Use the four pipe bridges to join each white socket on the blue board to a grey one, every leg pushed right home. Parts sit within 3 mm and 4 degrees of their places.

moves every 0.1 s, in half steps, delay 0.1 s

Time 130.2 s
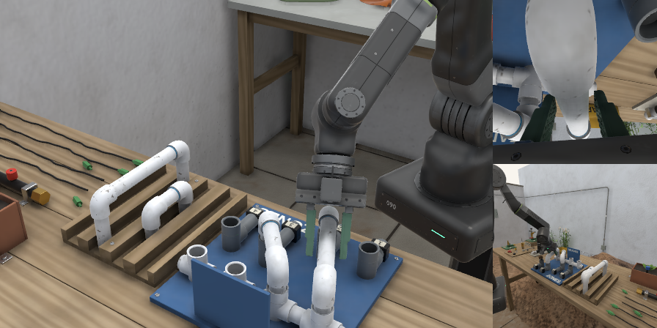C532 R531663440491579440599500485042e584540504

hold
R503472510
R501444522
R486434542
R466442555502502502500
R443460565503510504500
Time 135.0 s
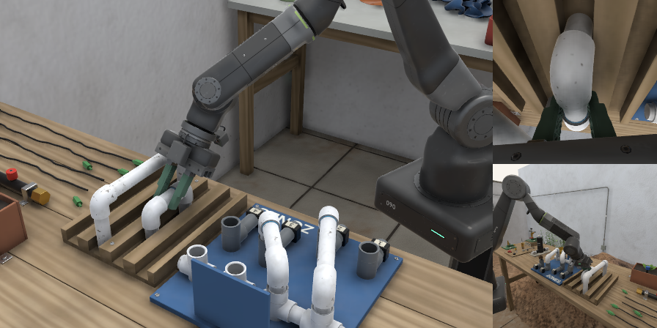C532 R460671489456582463582519446026e550554513

R507442495
R524430472
R545436447
R561450431
R566468424
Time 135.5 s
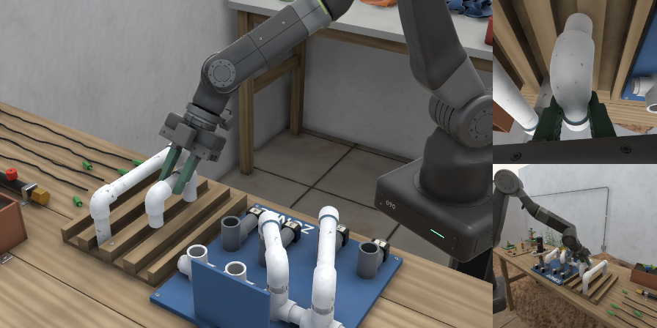C532 R466657481456582463582519446026e564546511

R566480424
R564484428
R554486440
R540490456
R521494477
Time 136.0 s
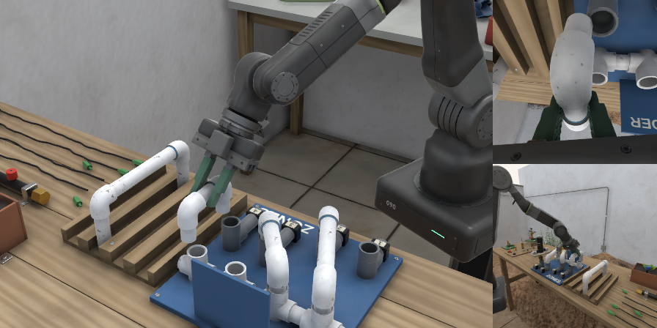C532 R481652464456582463582519446026e574542506

hold
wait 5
R502498502
hold
hold
R502506502
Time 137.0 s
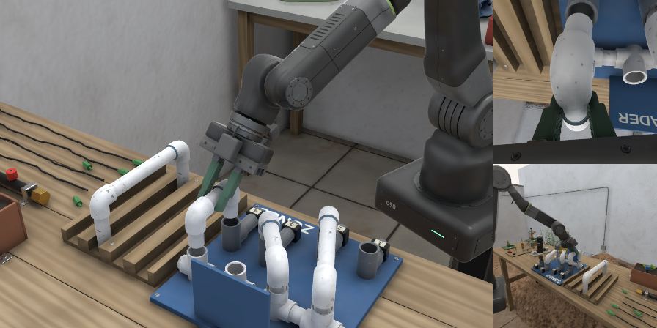C532 R484652461456582463582519446026e575542506

R503512504498500500500
R500518502
R500520502
R502520502
R502520502
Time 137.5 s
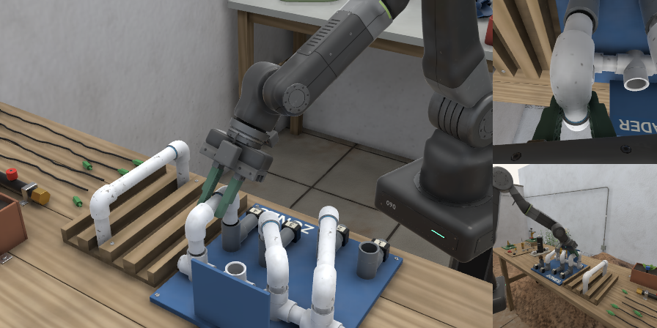C532 R484656461456582462582518446026e573543504

R500520502
R502516502
R502512502
R502508502
R502506502
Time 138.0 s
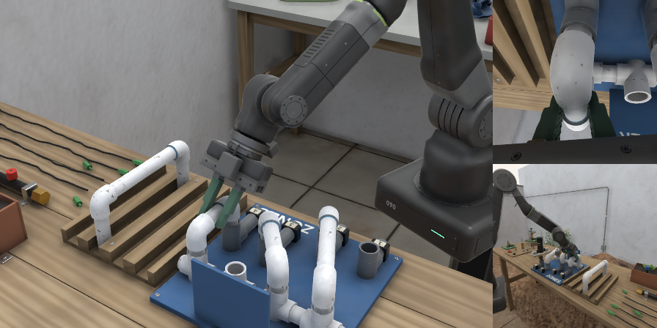C532 R484661461456581462582519446026e570545503

hold
hold
R502506502500500500516
hold
hold
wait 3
